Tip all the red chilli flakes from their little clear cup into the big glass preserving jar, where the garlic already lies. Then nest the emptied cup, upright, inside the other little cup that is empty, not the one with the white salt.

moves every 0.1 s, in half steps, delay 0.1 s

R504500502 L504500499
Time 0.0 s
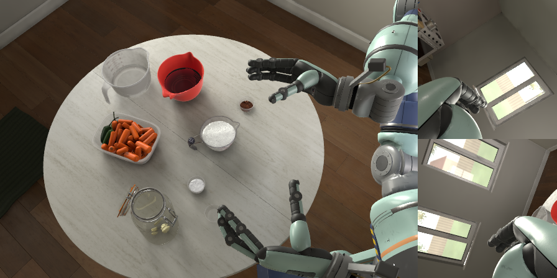C561 R515655363403488477474533591096t515488623i521606624m504606625r487607622e611670417 L509648300466494594594496533096t515512623i521394624m504394625r487393622e517703215

Rm500498500
Ri498500500m500481499r500489501
Ri496500500m500456485r500458494
Ri495500500m502445462r502437467
Rm502458456r503449447
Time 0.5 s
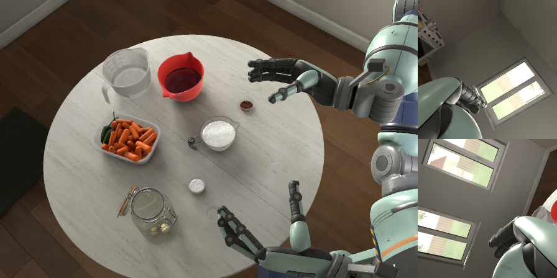C561 R515655363403488477474533591092t515488623i519606624m504584623r487591622e611670417 L509648300466494594594496533096t515512623i521394624m504394625r487393622e517703215

Ri498500500m502482469r502477457
Rr501496479
Rm500499494r500499493
Ri499500500m500500495r500500495
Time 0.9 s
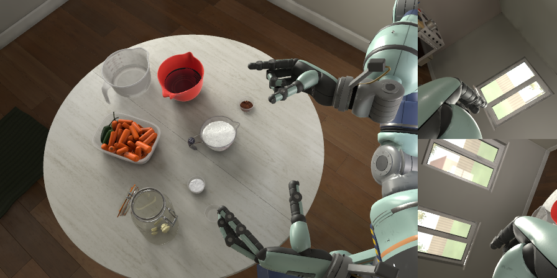C561 R515655363403488477474533591072t515488623i516605624m506544579r490540571e611670417 L509648300466494594594496533096t515512623i521394624m504394625r487393622e517703215

R504498502496500498500t500503501i500496501
R501502502490498495500t500507501i500493501
R495506507478496487500t500510501i500492501
R490512513465494480500t500506500i500493500
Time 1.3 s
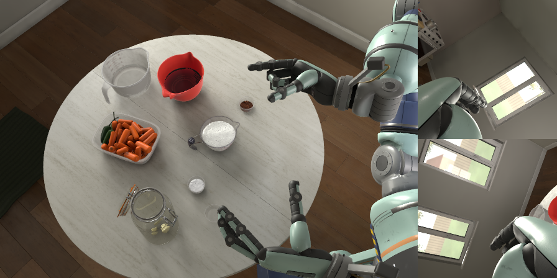C561 R515655363403489477474536590067t515491624i515601625m506544574r490540567e611671417 L509648300466494594594496533096t515512623i521394624m504394625r487393622e517703215

R486518520450492472500t500505500i500494500
R479526525436488465500i500497500
R476530528429486460500t500508501i500493501m500500498r500500498
R476534531425486458500t500503500i500499500m501500500r500500499
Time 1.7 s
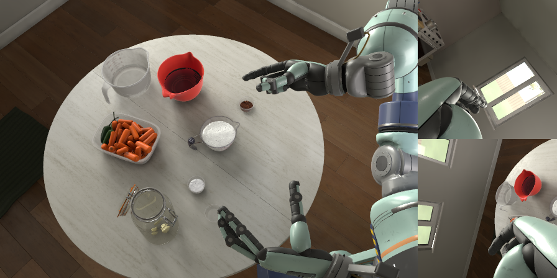C561 R511660366404500472480570569055t515499624i515593625m506544574r490540566e607676420 L509648299466494594594496533096t515512623i521394624m504394625r487393622e517703215

R477536532424484460500t500501500m500500501
R479538534422484461500m500500501r500500501
R481542537422484461500
R484546537421484462500
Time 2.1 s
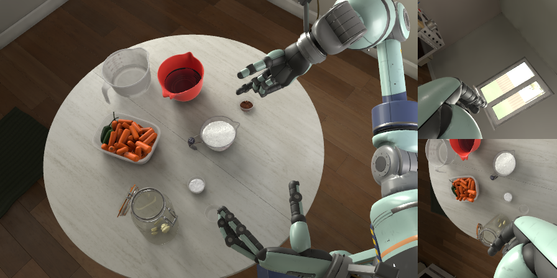C561 R505668372410509458501598518051t515502625i515592625m506544574r490540566e600689426 L509648299466494594594496533096t515512623i521394624m504394625r487393622e517703215

R488550539421486465500
R490552540419486466500
R492556541419488466500
R495560541419490466500e482594494
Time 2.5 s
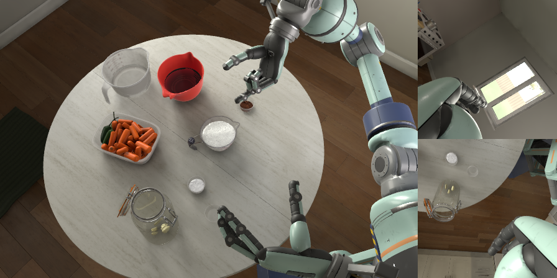C561 R502679380417503444528588462051t515502624i515592625m506544574r490540566e591711429 L509648300466494594594496533096t515512623i521394624m504394625r487393622e517703215

R498564541420492468500
R501566541420494468500
R502568540420498468500 L506498500
R504570541421502465500
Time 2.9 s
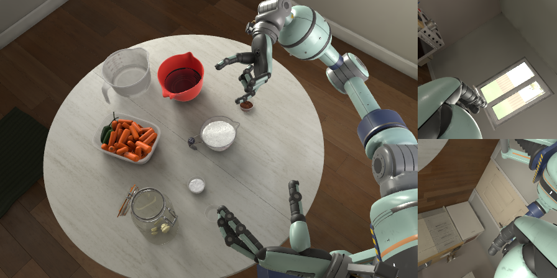C561 R500692390419487442548542423051t515502624i515592625m506544574r490540566e588737425 L509648300466494594594496533096t515512623i521394624m504394625r487393622e517703215

R508570543422506464500
R513570544422508464500
R518572545425512464500
R519572547426516463500
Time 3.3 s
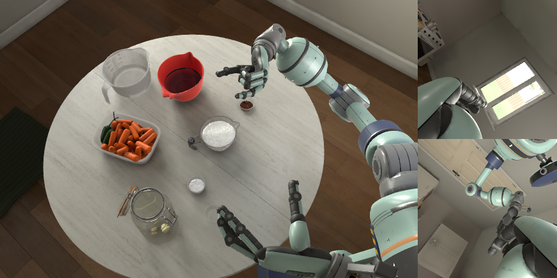C561 R501707400412479456548478415051t515502624i515592625m506544574r490540566e595761415 L509648300466494594594496533096t515512623i521394624m504394625r487393622e517703215

R520572548427520460500
R523572549428522461500
R527574550428524461500
R530574551429526463500
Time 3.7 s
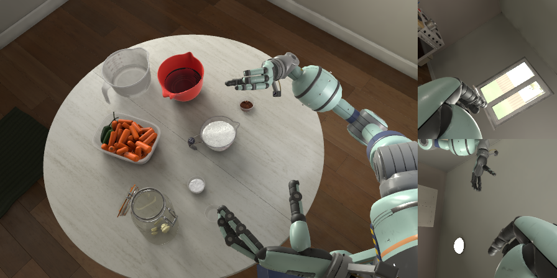C561 R504724411403489479522426437051t515502624i515592625m506544574r490540566e610775402 L509648300466494594594496533096t515512623i521394624m504394625r487393622e517703215

R530576551431530465500
R528578552432532469500
R530580551431534472500
R530582551431536474500
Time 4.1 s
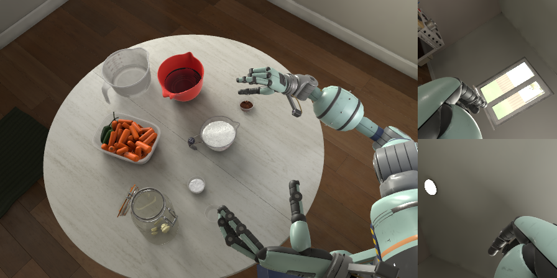C561 R510741423401510501490402483051t515502624i515592625m506544574r490540566e628780390 L509648300466494594594496533096t515512623i521394624m504394625r487393622e517703215

R531584549432540482500
R531586549433544486500
R531588549434546488500
R530588548436548489500
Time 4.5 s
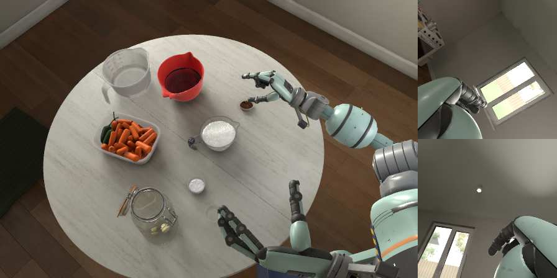C561 R517761435406530519479410538051t515502624i515592625m506544574r490540566e637783377 L509648300466494594594496533096t515512623i521394624m504394625r487393622e517703215

R530588548435552492500
R529586546437552493500
R528588545438554495500e413548459
R528588545440554494500e398544466
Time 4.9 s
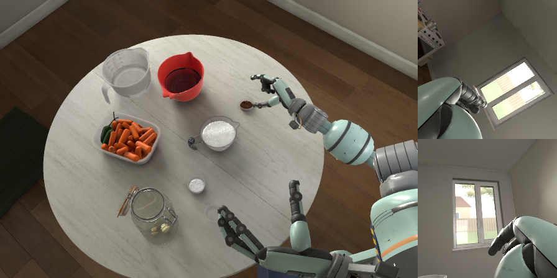C561 R523780445418548532496440580051t515502624i515592625m506544574r490540566e631790365 L509648300466494594594496534096t515512623i521394624m504394625r487393622e517703215

R526582543441552492500e387536478
R522574539442550494500e399520504
R517564530451544495500e431504533
R515550524462534495500e450496543
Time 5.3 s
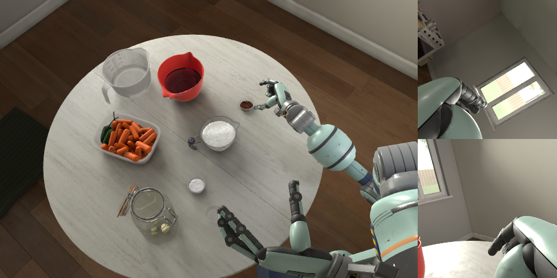C561 R528799454434566535529480594051t515502624i515592625m506544574r490540566e614797361 L509648300466494594594496533096t515512623i521394624m504394625r487393622e517703215

R511534517473524496500e455498530
R508522509482516497500
R505510506490510498500
hold
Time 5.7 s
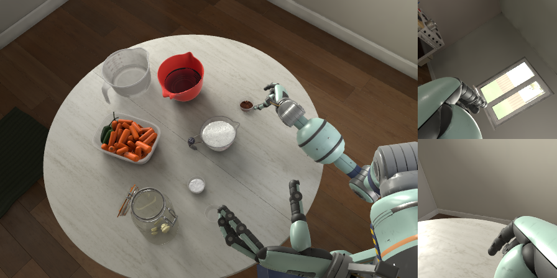C561 R530808457442575531546499589051t515502624i515592625m506544574r490540566e608796366 L509648300466494594594496533096t515512623i521394624m504394625r487393622e517703215

hold
hold
hold
hold
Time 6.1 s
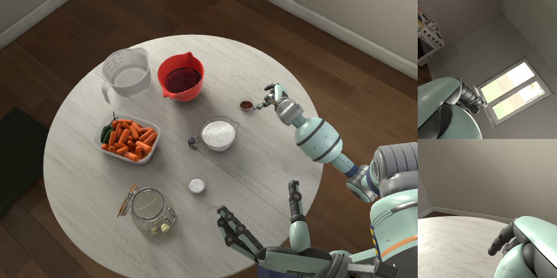C561 R530809458443576531548500588051t515502624i515592625m506544574r490540566e606796367 L509648300466494594594496533096t515512623i521394624m504394625r487393622e517703215

hold
R504498499
hold
hold
R501502502
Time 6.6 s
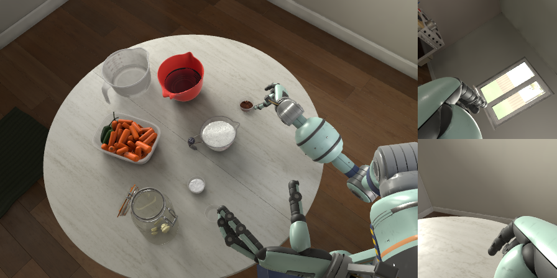C561 R531809457443576531548500588051t515502624i515592625m506544574r490540566e607796367 L509648300466494594594496533096t515512623i521394624m504394625r487393622e517703215

R495508504
R487516506
R473532512
R465542517
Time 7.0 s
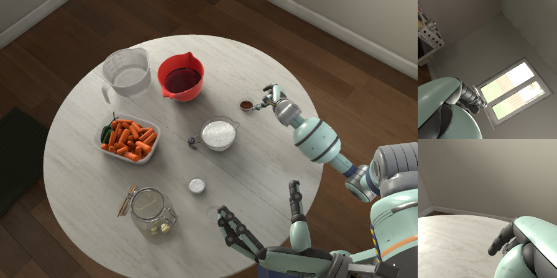C561 R528811458443576531548500588051t515502624i515592625m506544574r490540566e605796367 L509648300466494594594496533096t515512623i521394624m504394625r487393622e517703215

R463546518
R466542516
R476536512e462496514
R484528509
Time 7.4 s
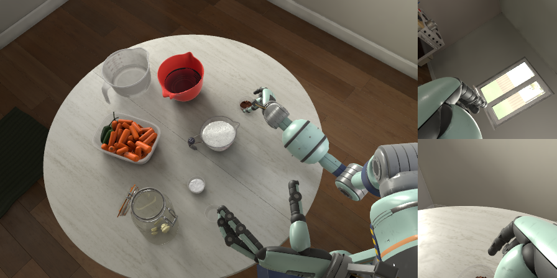C561 R520821462443576531548500588051t515502624i515592625m506544574r490540566e598796368 L509648300466494594594496533096t515512623i521394624m504394625r487393622e517703215

R490518506
R495510504
hold
hold
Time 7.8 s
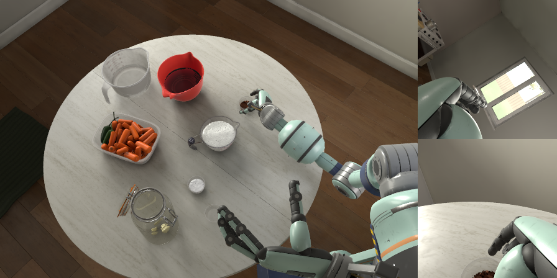C561 R518825463443576531548500588051t515502624i515592625m506544574r490540566e595796370 L509648300466494594594496533096t515512623i521394624m504394625r487393622e517703215

hold
Rt500503500i500495500
R503500500t500505500i500494500
Ri500494500
Rt500504500i500494500
Rt500504500i500494500
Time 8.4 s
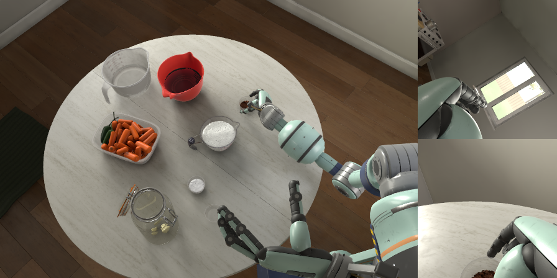C561 R518825463443576531548500588045t515505624i515586625m506544574r490540566e595796370 L509648300466494594594496533096t515512623i521394624m504394625r487393622e517703215

Rt500504500i500494500
Rt500504500i500495500
Rt500504500i500495500
Rt499500500i500499500
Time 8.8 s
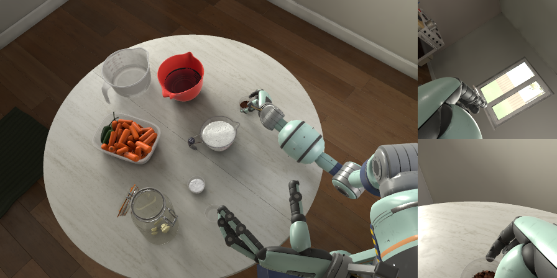C561 R518825463443576531548500588037t515509624i515579625m506544574r490540566e595796370 L509648300466494594594496533096t515512623i521394624m504394625r487393622e517703215

Rt500504500i500495500m500500498r500500499
Rt500506500i500494500m500500497r500500497
Rt501507500m500500497
Rt501508499i501493499m500500497r500500497
Rm500500497r500500497
Rm500500497
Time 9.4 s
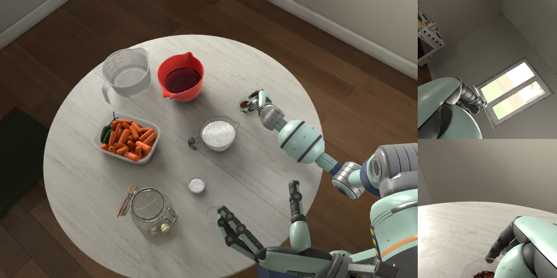C561 R518825463443576531548500588035t515511624i515578625m506544570r490540563e595796370 L509648300466494594594496533096t515512623i521394624m504394625r487393622e517703215

Rt500507500m500500497r500500497
hold
R501494502m500500497r500501498
R498486504
R492468506
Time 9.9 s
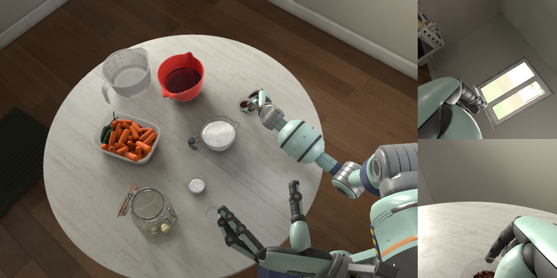C561 R517824463443576531548500588035t515511624i515578625m506544566r490541559e595796370 L509648300466494594594496533096t515512623i521394624m504394625r487393622e517703215

R485448507
R474430504500494500500
R462418493500486500500e468484533
R456412479500482500500e470482533
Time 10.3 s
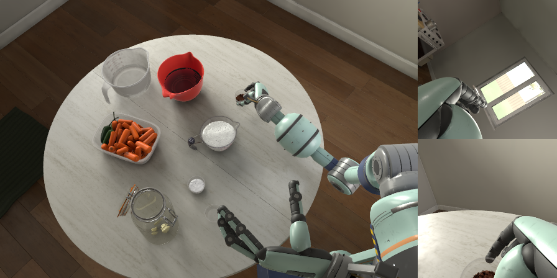C561 R513813464442576529545500589035t515511624i515578625m506544565r490541559e592795373 L509648300466494594594496533096t515512623i521394624m504394625r487393622e517703215

R452412468500478500500
R451420458500474500500
R450428451500472500500
R449432446500470500500
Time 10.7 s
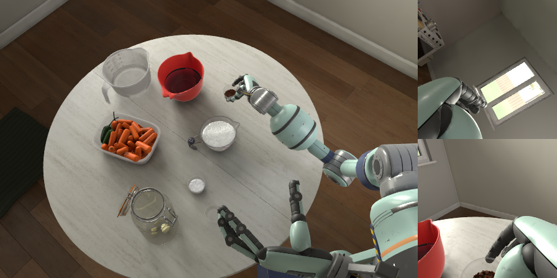C561 R502795456438576519529500596035t515511624i515578625m506544565r490541559e589792378 L509648300466494594594496533096t515512623i521394624m504394625r487393622e517703215

R448438442500470500500e467484523
R450444438498470501500e466482521
R451448436498468501500
R451450436500468500500
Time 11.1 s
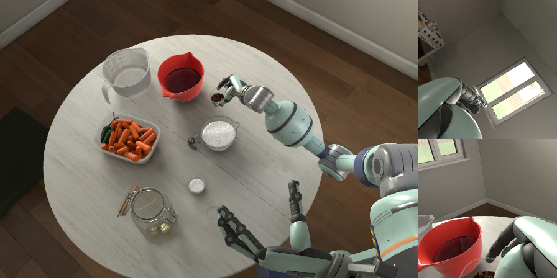C561 R490782443435576505507500600035t515511624i515578625m506544565r490541559e585789382 L509648300466494594594496533096t515512623i521394624m504394625r487393622e517703215

R452454434500468497500
R452458431502468496500
R453460432505468493500
R455464431508468491500
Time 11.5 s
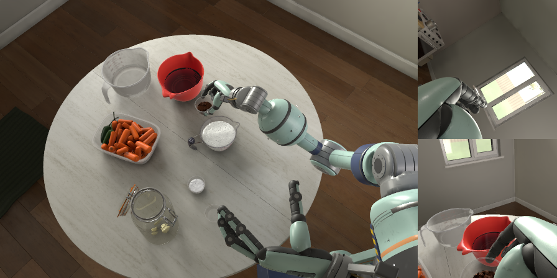C561 R479773428437577491484498599035t515511624i515578625m506544565r490541559e579786385 L509648300466494594594496534096t515512623i521394624m504394625r487393622e517703215

R456466433511468491500e453472519
R456470430512470490500t502507500i500493500r500501499
R458472428512470490500
R458472428515470490500
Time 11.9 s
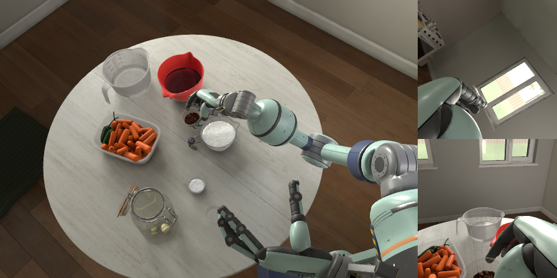C561 R469766413446583484461492592035t516511624i515578625m506544565r490542558e571781389 L509648300466494594594496534096t515512623i521394624m504394625r487393622e517703215

R458474428516470491500
R458478426516470491500
R459480424518472493500t499507500
R461482423518472493500
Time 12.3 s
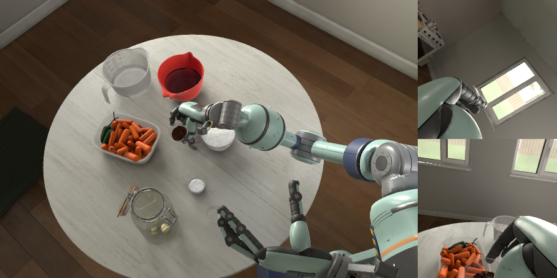C561 R459761397456588484441485579035t517511625i515578626m506544565r490542558e562776390 L509648300466494594594496534096t515512623i521394624m504394625r487393622e517703215

R460484419519472494500
R459486417519474494500
R459488414519474497500
R460490413519474497500
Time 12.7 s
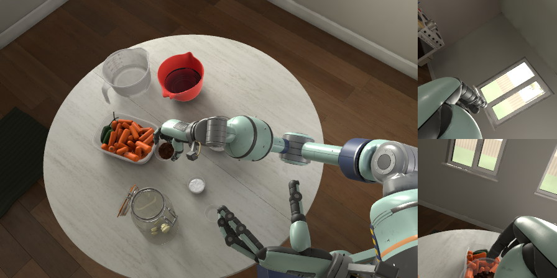C561 R450758379463592490426478563035t515511625i515578626m506544565r490542558e552772386 L509648300466494594594496534096t515512623i521394624m504394625r487393622e517703215

R461492410517476499500
R463494416516480500500e452478462
R469496427513484500500
R479496444508488501500
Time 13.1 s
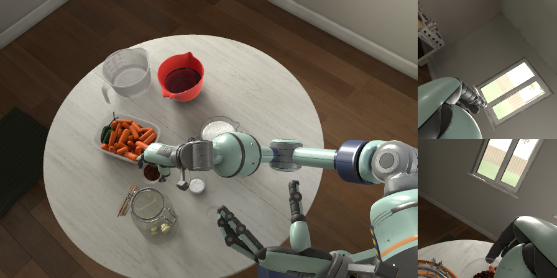C561 R441757361465594496416471547035t515511625i515578626m506544565r490542558e543768380 L509648300466494594594496534096t515512623i521394624m504394625r487393622e517703215

R489498462504492502500
R497500481501496502500
R500498494500498500500
R502498499
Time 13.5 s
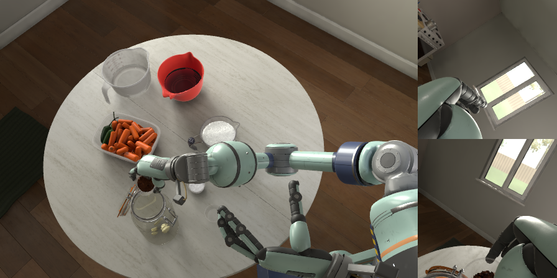C561 R438757354465594497414469541035t515511625i515578626m506544565r490542558e540767376 L509648300466494594594496533096t515512623i521394624m504394625r487393622e517703215

hold
hold
hold
hold
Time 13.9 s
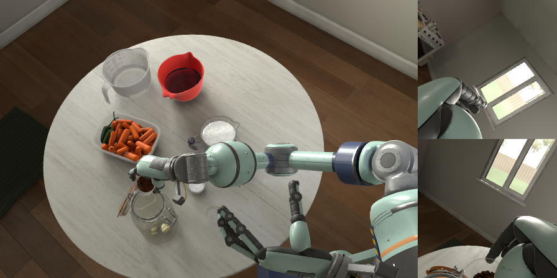C561 R438757354465594497414470541035t515511625i515578626m506544565r490542558e539767376 L509648300466494594594496533096t515512623i521394624m504394625r487393622e517703215

hold
hold
R503498500503498500500
R503498497510496499500
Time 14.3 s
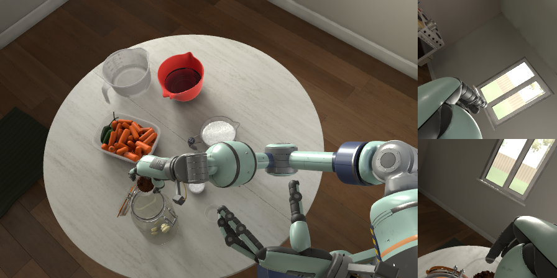C561 R438757354465594497414469541035t515511625i515578626m506544565r490542558e539767376 L509648300466494594594496533096t515512623i521394624m504394625r487393622e517703215

R502498493520492502500
R501498492527490504500
R501498489531488503500
R501498489533486501500
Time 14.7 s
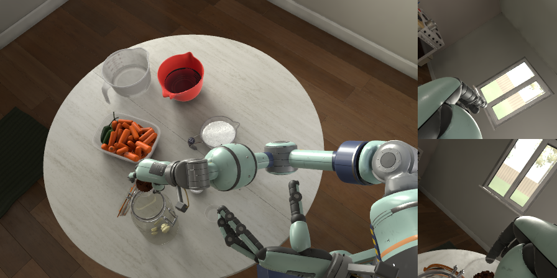C561 R438757352464593510412463530035t515511625i515578626m506544565r490542558e539766377 L509648300466494594594496533096t515512623i521394624m504394625r487393622e517703215

R501500489532486504500
R502502487532486507500
R504504486532488507500
R504504489531488505500
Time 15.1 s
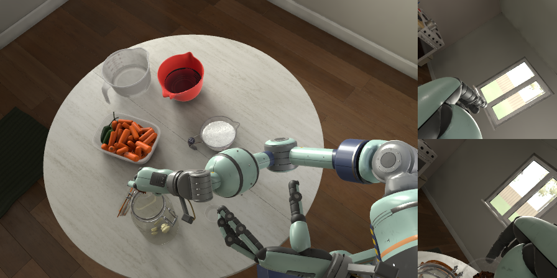C561 R437757350459587528412454511035t515511625i515578626m506544565r490542558e540765379 L509648300466494594594496533096t515512623i521394624m504394625r487393622e517703215

R504506489529488507500
R505506488528488508500
R507506489526488506500
R506504492526488506500e497494505
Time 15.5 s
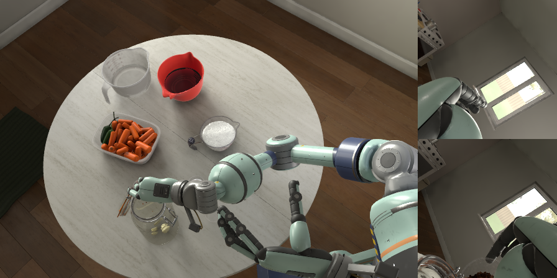C561 R437758348452577542414450493035t515511625i515578626m506544565r490542558e541765381 L509648300466494594594496533096t515512623i521394624m504394625r487393622e517703215

R505502490526490509500e497494505
R507500489526490509500
R508500491525488508500t499507500i501493499
R508500491525488511500
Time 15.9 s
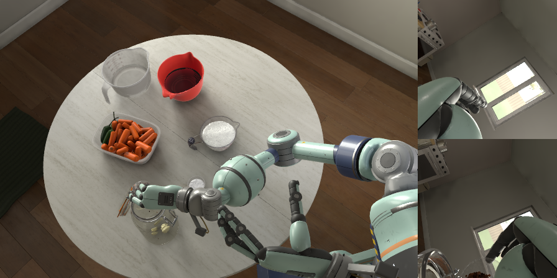C561 R438759347444564552418448476035t515511625i515578626m506544565r490542558e543765384 L509648300466494594594496533096t515512623i521394624m504394625r487393622e517703215

R508500491525490511500
R508500491525490511500
R509500492525488511500
R509502492526488512500
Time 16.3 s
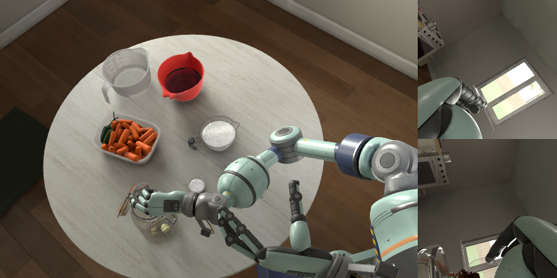C561 R438758345435549558425447460035t514510625i515578626m506544565r490542558e545765387 L509648300466494594594496533096t515512623i521394624m504394625r487393622e517703215

R508502494524490513500
R508504494524490513500
R509504495524488513500
R510504494523488515500
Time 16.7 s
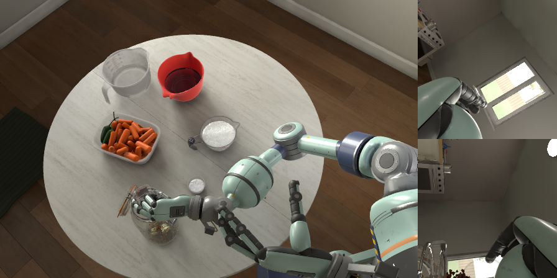C561 R439759343426531560434450444035t514510625i515578626m506544565r490542558e548766390 L509648300466494594594496533096t515512623i521394624m504394625r487393622e517703215

R510504494523490515500
R509504495522490513500e500496503
R507504496519490513500t501507499
R509502498516492513500
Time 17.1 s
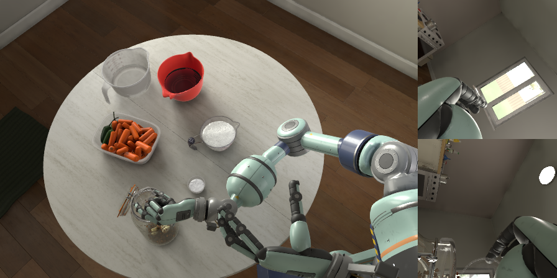C561 R440759342419513557444454431035t514511625i515578626m506544565r490542558e552766393 L509648300466494594594496533096t515512623i521394624m504394625r487393622e517703215

R507504496512494508500
R504500499508496506500
hold
hold
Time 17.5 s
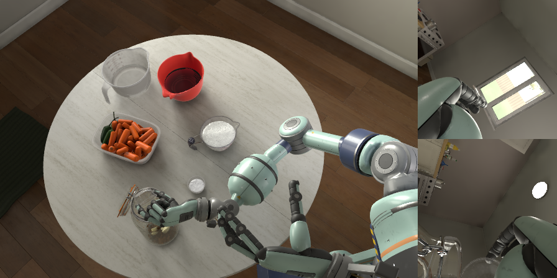C561 R441760342416504555450456426035t515511624i515578625m506544565r490542558e553766395 L509648300466494594594496533096t515512623i521394624m504394625r487393622e517703215

hold
hold
hold
R504496499
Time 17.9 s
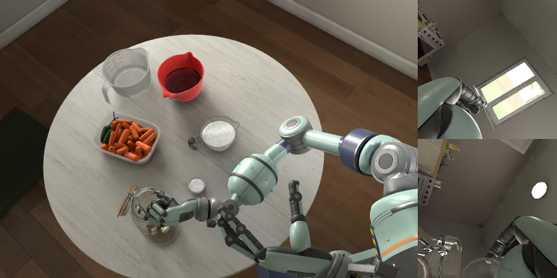C561 R441760342416504555450456426035t515511624i515578625m506544565r490542558e554766395 L509648300466494594594496533096t515512623i521394624m504394625r487393622e517703215

hold
R503496500
Rt502507500
hold
